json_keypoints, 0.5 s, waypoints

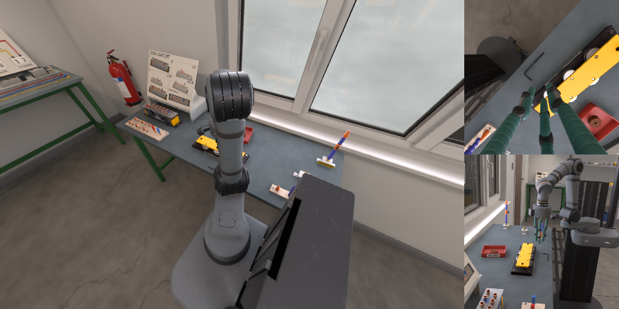R 277 -312 98, 0 -2 -100, 100 -3 0, 30. Base. Head -59 49. Camera -20 102 669, 34 -56 -75, -86 -51 0
{"arm": {"points": [276.8, -310.2, 218.2, 251.8, -311.3, 98.2, 301.3, -313.0, 98.1]}, "base": [0.0, 0.0, 0.000], "head": [-1.031, 0.854]}

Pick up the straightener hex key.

{"arm": {"points": [300.5, -277.9, 217.9, 287.4, -299.1, 97.9, 315.5, -258.4, 97.8]}, "base": [-0.7, -0.1, 0.000], "head": [-1.024, 0.856]}
